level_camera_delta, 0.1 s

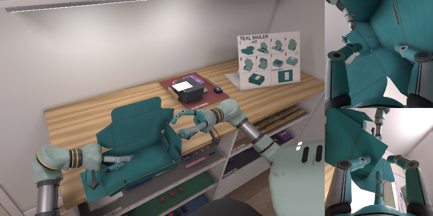R 71 519 539, -89 2 -46, -1 -100 -1, 45, tips 0 -30 147, 26 15 147, -26 15 147. L -121 593 484, 85 34 41, -28 94 -21, 85, tips 0 49 146, 44 -25 146, -44 -25 147. Base. Camera 650, 2 62 79, 100 -3 0

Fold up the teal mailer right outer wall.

R482516496499500502501t500500500i500500500m500500500 L502506500500500499509t500515500i500500500m501500500 B500500500
